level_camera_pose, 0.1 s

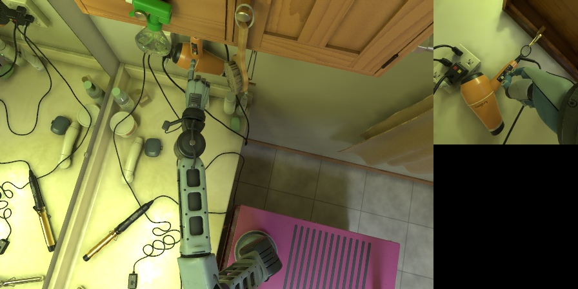R -67 910 380, 9 64 76, 9 -76 64, 0, tips 28 66 79, 24 92 102, 4 34 54, -8 31 49, -18 31 46. Camera 2150, -1 98 20, 100 1 0
R483728345509564576509424564000t500500500i500500500m500500500r500500500l500500500

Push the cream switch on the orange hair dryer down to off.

R485727350509564576509423564000t499500500r500500501
